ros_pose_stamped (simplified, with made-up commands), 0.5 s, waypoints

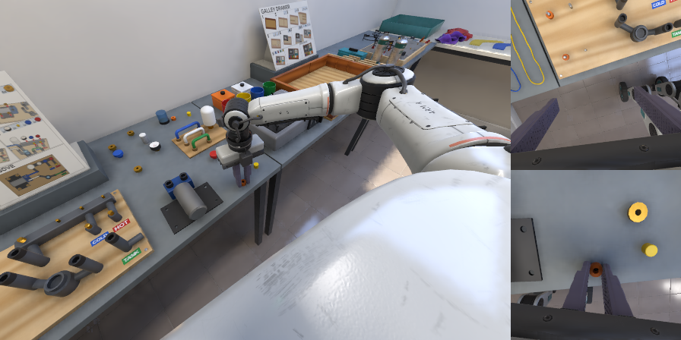R 473 -221 15, 0 0 -100, -8 -100 0, 20. L 330 431 270, 0 0 -100, 0 -100 0, 128. Base. Head -34 49. Camera 134 -44 511, 54 -37 -76, -56 -83 0
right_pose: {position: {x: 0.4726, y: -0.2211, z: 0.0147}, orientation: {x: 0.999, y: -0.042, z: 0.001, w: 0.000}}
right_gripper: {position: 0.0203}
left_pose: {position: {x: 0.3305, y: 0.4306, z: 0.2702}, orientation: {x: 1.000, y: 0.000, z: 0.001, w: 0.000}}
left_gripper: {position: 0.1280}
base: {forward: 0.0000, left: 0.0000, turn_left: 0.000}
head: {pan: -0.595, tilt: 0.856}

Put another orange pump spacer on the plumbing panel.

right_pose: {position: {x: 0.4727, y: -0.2212, z: 0.0713}, orientation: {x: 0.999, y: -0.042, z: 0.001, w: 0.000}}
right_gripper: {position: 0.0001}
left_pose: {position: {x: 0.3314, y: 0.4302, z: 0.2699}, orientation: {x: 1.000, y: 0.000, z: 0.000, w: 0.000}}
